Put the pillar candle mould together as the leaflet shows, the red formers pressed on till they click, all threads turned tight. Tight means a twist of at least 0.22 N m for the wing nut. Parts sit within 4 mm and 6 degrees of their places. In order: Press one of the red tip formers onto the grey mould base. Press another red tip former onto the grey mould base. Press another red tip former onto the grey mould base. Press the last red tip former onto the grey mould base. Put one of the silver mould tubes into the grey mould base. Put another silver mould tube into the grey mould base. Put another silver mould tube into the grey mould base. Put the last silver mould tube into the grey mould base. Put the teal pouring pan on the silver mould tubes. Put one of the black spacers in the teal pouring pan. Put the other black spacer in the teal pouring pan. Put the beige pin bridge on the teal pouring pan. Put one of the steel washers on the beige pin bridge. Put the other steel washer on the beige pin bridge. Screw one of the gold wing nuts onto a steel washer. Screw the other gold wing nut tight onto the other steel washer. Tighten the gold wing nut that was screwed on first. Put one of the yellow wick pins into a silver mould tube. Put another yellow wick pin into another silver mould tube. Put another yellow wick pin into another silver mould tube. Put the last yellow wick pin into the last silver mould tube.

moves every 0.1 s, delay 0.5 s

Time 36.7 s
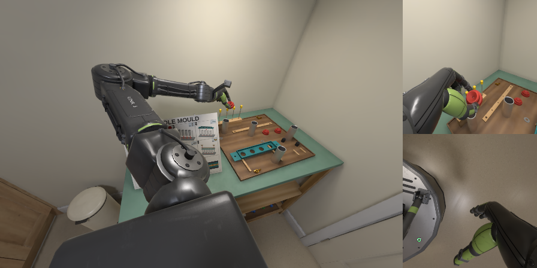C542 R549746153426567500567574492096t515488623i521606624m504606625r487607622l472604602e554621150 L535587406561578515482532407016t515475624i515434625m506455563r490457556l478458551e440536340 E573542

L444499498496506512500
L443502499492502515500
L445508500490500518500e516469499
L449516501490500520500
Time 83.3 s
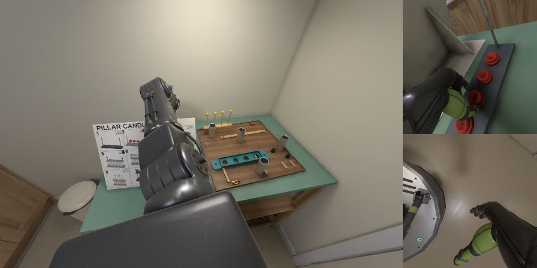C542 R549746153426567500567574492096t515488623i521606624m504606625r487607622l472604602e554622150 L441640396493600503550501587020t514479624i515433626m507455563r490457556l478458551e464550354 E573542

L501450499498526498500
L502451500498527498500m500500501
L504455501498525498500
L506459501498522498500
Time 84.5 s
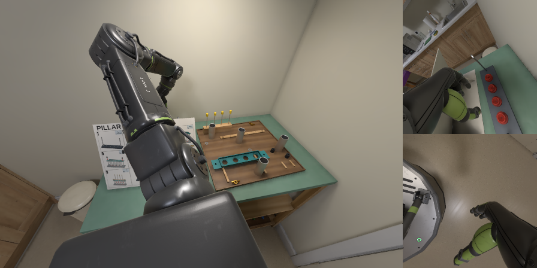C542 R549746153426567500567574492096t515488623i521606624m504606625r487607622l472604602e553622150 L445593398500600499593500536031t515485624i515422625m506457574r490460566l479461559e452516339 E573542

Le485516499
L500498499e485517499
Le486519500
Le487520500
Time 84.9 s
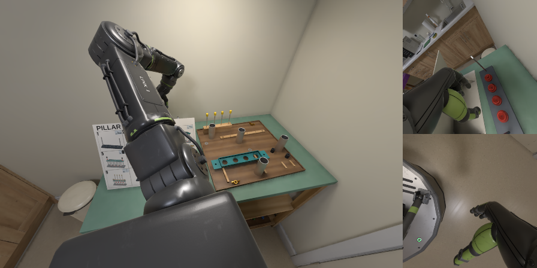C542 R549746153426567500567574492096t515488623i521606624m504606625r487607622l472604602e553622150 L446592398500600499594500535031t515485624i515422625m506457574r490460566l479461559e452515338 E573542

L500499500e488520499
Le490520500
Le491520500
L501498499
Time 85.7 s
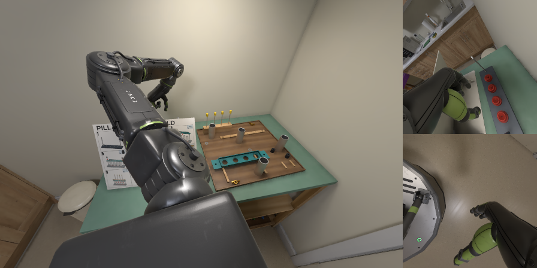C542 R549746153426567500567574492096t515488623i521606624m504606625r487607622l472604602e553622150 L446592398501600499594500535031t515485624i515422625m506457574r490460566l479461559e441530338 E573542

Lt500508501i502490502m499498516
Lt500518501i505484501m498482538
Lt500523499i506479499m499451546
Lt500519498i506486499m501443532
Li504490498m502461511
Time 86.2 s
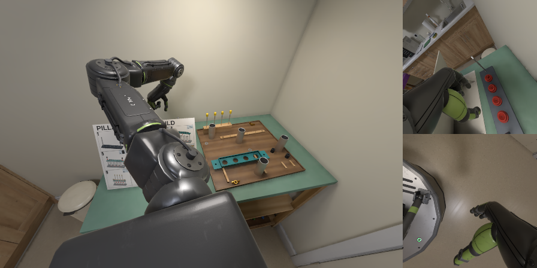C542 R549746153426567500567574492096t515488623i521606624m504606625r487607622l472604602e553622150 L446592398500600499594500535031t515485624i515422625m506457574r490460566l479461559e440533338 E573542

Lm501480501
Lm500492499
Lt500498501i501503501m500502500
L512497500501504500500t500486502i500512501m500511500
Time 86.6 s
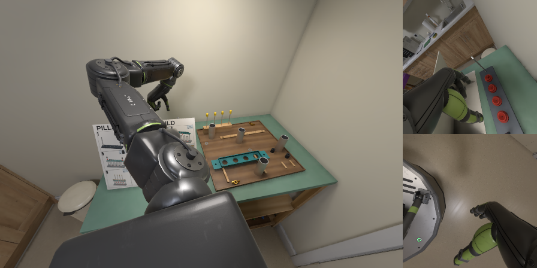C542 R549746153426567500567574492096t515488623i521606624m504606625r487607622l472604602e553622150 L446593398500600499594500535066t515502625i519404627m504438614r490460566l479461559e440532338 E573542

L528496500501509500500t500489501m500512500e509491504
L542496500500514501500t500488500i500509499m500511499e518482507
L552496501500517501500i500508499m500510500e524480510
L559500501500520500500i500503499m500505500e528481511
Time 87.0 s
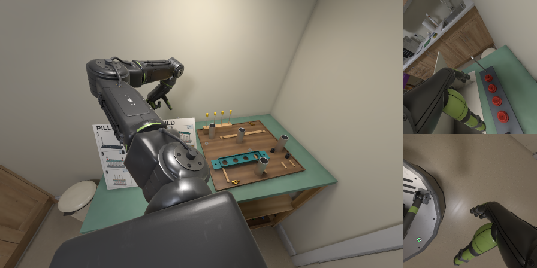C542 R549746153426567500567574492096t515488623i521606624m504606625r487607622l472604602e553622150 L446592398500600499594500535096t515512623i523395625m506395626r490460566l479461559e440532338 E573542

L562505501500523500500t500496498i500504500m500504500e528489513
L563508501500526500500t500499500i500504500m500504500e524503515
L563508502500527499500t500499500i500502500m500501500
L561507502500527499500t500498500
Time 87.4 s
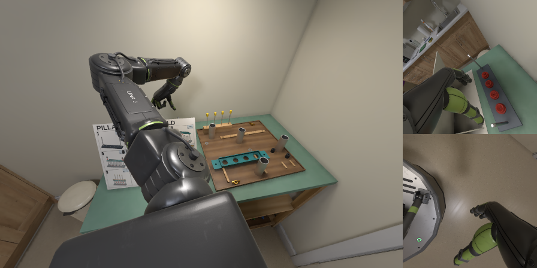C542 R549746153426567500567574492096t515488623i521606624m504606625r487607622l472604602e554622150 L456591398500600499597500523077t515500626i523408626m506408625r490460566l479461559e444528339 E573542

L559506502501527499500
L559506501501528499500
L558506501501528499500
L556506502500527499500
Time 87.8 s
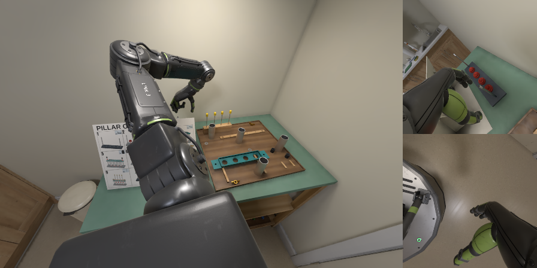C542 R549746153426567500566574492096t515488623i521606624m504606625r487607622l472604602e553622150 L481593399499600499599501490064t515494624i523415625m506415625r490460566l479461559e455525345 E573542

L555506502500527499500
L554507502501527499500e529565507
L555507502501527499500e535551503
L557505500501527499500
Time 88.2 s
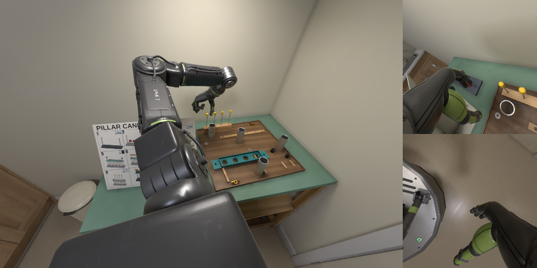C542 R549746153426567500567574492096t515488623i521606624m504606625r487607622l472604602e553622150 L507597400499600500587501451063t515492624i523415625m506414625r490460566l479461559e464535353 E573542

L558505497501527499500
L557506494501528500500
L557506491501528500500
L558506488501528499500
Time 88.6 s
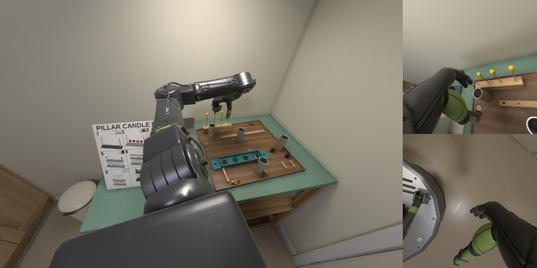C542 R549746153426567500567574492096t515488623i521606624m504606625r487607622l472604602e553622150 L531600401499600499561500420063t515492624i523415625m506414625r490460566l479461559e474560357 E573542

L560505485501528499500
L559506481500527499500
L559508477500526499500
L556510475501524499500
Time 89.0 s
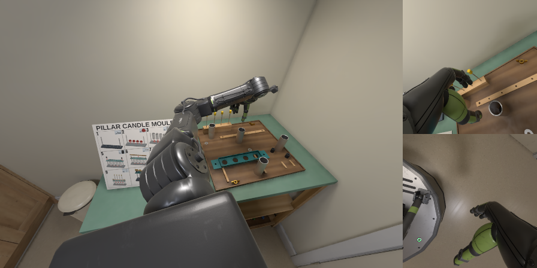C542 R548746153426567500566574492096t515488623i521606624m504606625r487607622l472604602e553622150 L555603400499600500524500403063t515492624i523415625m506414625r490460566l479461559e490573357 E573542

L551510475501522499500
L545510477500519499500
L539510481500515499500
L529512486500510499500
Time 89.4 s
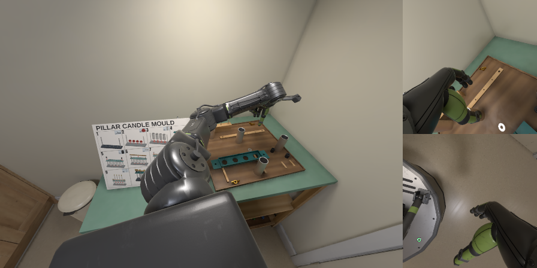C542 R548746153425567500566574492096t515488623i521606624m504606625r487607622l472604602e553622150 L581606394499600500484500401063t515492624i523415625m506414625r490460566l479461559e504578354 E573542

L519515490500506499500
L510511494501503499500
L503504498
hold
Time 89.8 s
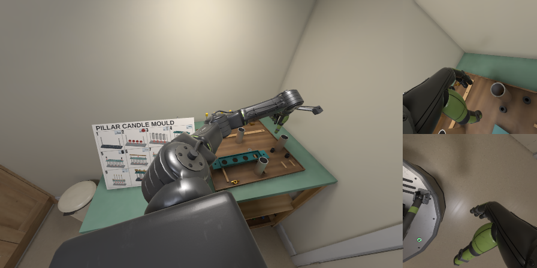C542 R548746153425567500566574492096t515488623i521606624m504606625r487607622l472604602e553622150 L603611384499600500453500412063t515492624i523415625m506414625r490460566l479461559e518581348 E573542

hold
hold
hold
L499499499
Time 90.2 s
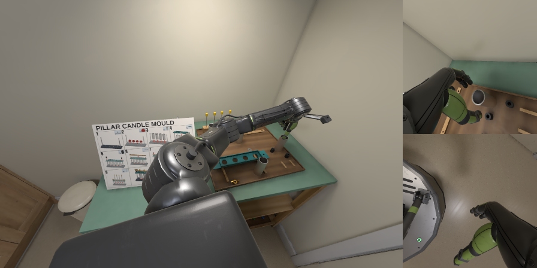C542 R548746153425567500566574492096t515488623i521606624m504606625r487607622l472604602e553622150 L612617380499600500444500417063t515492624i523415625m506414625r490460566l479461559e524583345 E573542

L498499499
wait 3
L500505499499500500500t500494500i500506500m500505500
L501511499
L501515499t500495500i500505500m500505500
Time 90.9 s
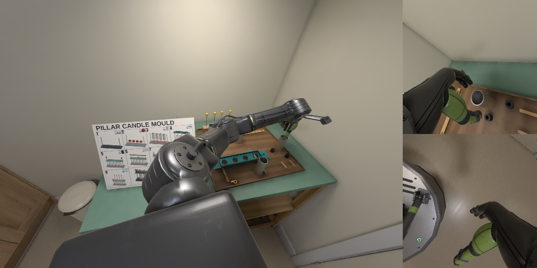C542 R548746153425567500566574492096t515488623i521606624m504606625r487607622l472604602e553622150 L612617380500600501444501417063t515492624i523415625m506414625r490460566l479461559e524583345 E573542

L500514499t500496500i500505500m500505500
L500510499t500496500i500505500m500505500
L500506499t500496500i500505500m500505500
L499503499t500496500i500504500m500505500
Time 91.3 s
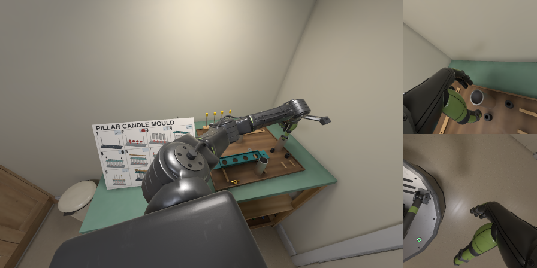C542 R548746153426567500566574492096t515488623i521606624m504606625r487607622l472604602e553622150 L612619380500600500444500417057t515489624i523418625m506417625r490460566l479461559e524583345 E573542

Lt500496500i500504500m500505500
L499499500t500496500i500504500m500505500
Lt500496500i500504500m500505500
Lt500501500i500499500m500505500
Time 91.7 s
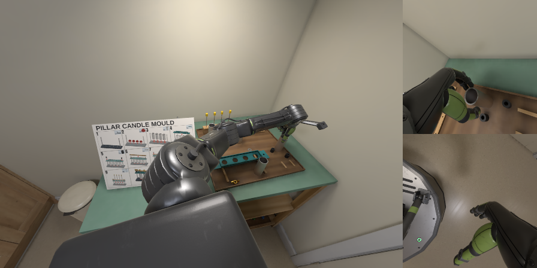C542 R548746153425567500566574492096t515488623i521606624m504606625r487607622l472604602e553622150 L613624380500600500444500417045t515484624i523424625m506423625r490460566l479461559e524585343 E573542

Lt500496500i500501500m500501500
Lt501489498i500504499m500503498r500500498l500499498
L499498499t501486498i500506499m500504498r500500497l501500497
L499495499t500491498i500504499r500500497l501500497
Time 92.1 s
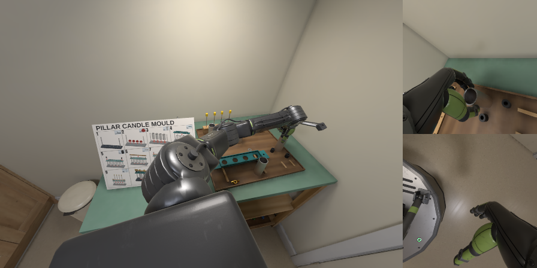C542 R548746153425567500566574492096t515488623i521606624m504606625r487607622l472604602e553622150 L613625380500600500444500417036t515480624i523429625m506429625r490460566l479461559e524586343 E573542

L499490499t500490498i499505499m500505498r500500497l501500497
L499483500m500506498r500500497
L499480499t501487498i499507499m500507498r500500497l500500498
L499485499t501486497r500500497l500500498
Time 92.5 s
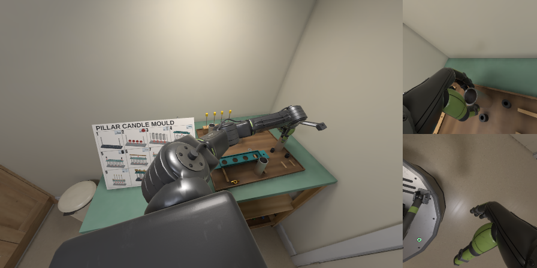C542 R548746153425567500566574492096t515488623i521606624m504606625r487607622l472604602e553622150 L613625380500600500444500417035t515479624i524429625m506430625r490460565l479461558e524586343 E573542

Lt501485497i499508499m500508498l500499498
Lt501483496i499509498m500509497r500499498
Lr500499498l500499499
Ll500499499
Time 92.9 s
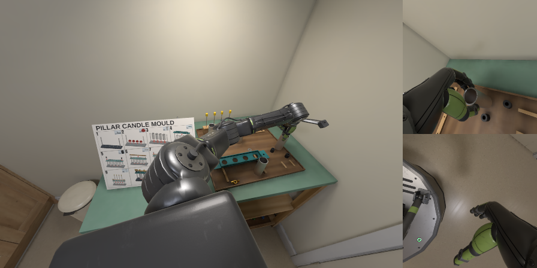C542 R548746153425567500566574492096t515488623i521606624m504606625r487607622l472604602e553622150 L613621380500600500444500417034t515479624i524429625m506430625r490460561l479461555e524585344 E573542

Lr499499499e498492504
L500498499e496485508
Le496482509
L499499498t502483496r500499499l500499499e496483508
